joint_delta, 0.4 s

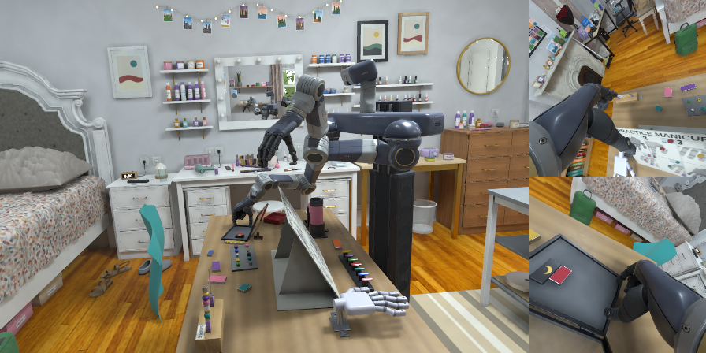R joints 91 40 -93 107 11 -80 56, 432 -402 19, 0 0 -100, 71 -70 0, 37, tips 16 10 124, 16 81 126, 7 44 74, -10 40 66, -21 39 59. L joints -36 98 46 77 -63 -105 -30, 569 168 417, 0 0 -100, -100 0 0, 96, tips 15 12 123, 21 -106 124, 4 -106 125, -13 -107 122, -28 -104 102. Torso joints 537. Base. Camera 1115 1052 595, -48 -85 -21, -87 50 -5

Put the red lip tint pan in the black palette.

R549542519455579579414499t498502500i499502499m500500500r500500500l501500499 L500499500500500500500500 B500500500
